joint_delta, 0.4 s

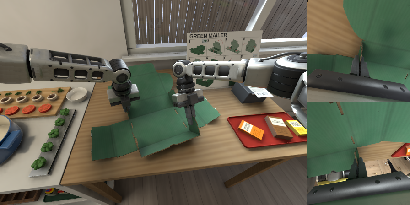R joints 83 30 -103 76 108 -105 33, 393 -196 64, -60 -14 -79, 23 -97 0, 2. L joints 96 17 -115 86 89 -66 83, 495 67 59, 14 4 -99, 24 -97 0, 2. Torso joints 419. Base. Head -7 46. Camera 119 -9 474, 69 -8 -72, -12 -99 0

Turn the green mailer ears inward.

R517463441441549502466542 L544487439633329525708498 B500500500
